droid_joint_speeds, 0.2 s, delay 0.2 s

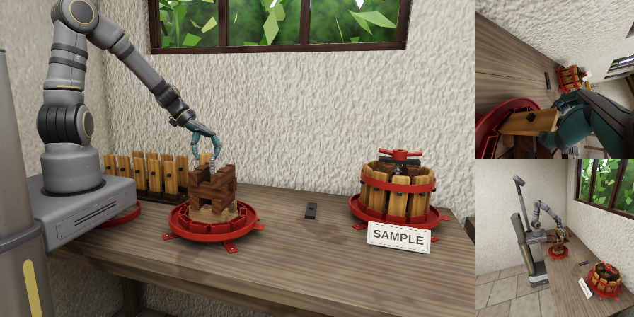R joints -26 10 -48 130 -57 38 76, 347 -228 199, -32 -20 -93, 51 -86 1, 36, tips 13 15 104, 20 66 105, 6 62 105. Torso joints 582. Base. Camera -503 -668 444, 90 35 -26, 37 -93 0

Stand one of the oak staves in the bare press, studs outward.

[0.03, 0.05, -0.02, 0.04, -0.04, -0.12, 0.07, 0.74, 0.000, 0.000, 0.000, 0.000, 0.000, 0.000, 0.000, 0.000, 0.000, 0.000, 0.000, 0.000, 0.00]
